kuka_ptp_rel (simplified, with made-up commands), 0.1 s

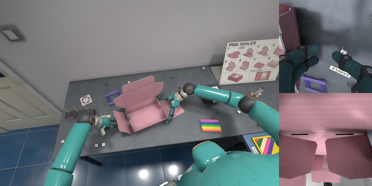R joints 57 36 -52 83 92 -55 -145, 493 12 30, 2 72 -69, -100 -2 -5, 126, tips 0 -101 127, 12 87 139, -12 91 136. L joints 58 78 -55 94 98 -67 -64, 489 341 89, 13 -28 -95, 1 96 -28, 22, tips 0 20 145, 12 -19 146, -12 -19 147. Torso joints 479. Base. Camera 147 251 848, 54 -16 -83, -36 -93 -5

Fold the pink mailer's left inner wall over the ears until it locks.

R: PTP_REL {A1 0.03, A2 -0.03, A3 -0.03, A4 -0.01, A5 -0.04, A6 0.00, A7 0.05}
R: SET_thumb({thumb_x 0.0, thumb_y 1.5, thumb_z 1.1})
R: SET_index({index_x 0.0, index_y -3.8, index_z 2.7})
R: SET_middle({middle_x 0.0, middle_y -4.8, middle_z 3.2})
L: PTP_REL {A1 2.48, A2 -1.46, A3 -0.99, A4 2.18, A5 -3.56, A6 -2.61, A7 5.22}
L: GRIP(22.0)
